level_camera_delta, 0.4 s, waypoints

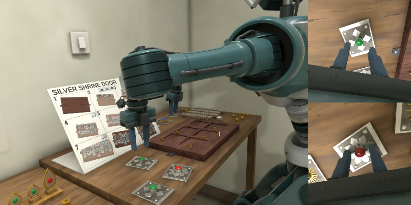R 95 337 1309, -14 98 11, 62 0 78, 37. L -60 291 712, 1 100 1, 83 -1 56, 38. Base. Camera 359, -1 21 98, 100 5 0

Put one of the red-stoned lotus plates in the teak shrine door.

R500500500500500500463 B500500500
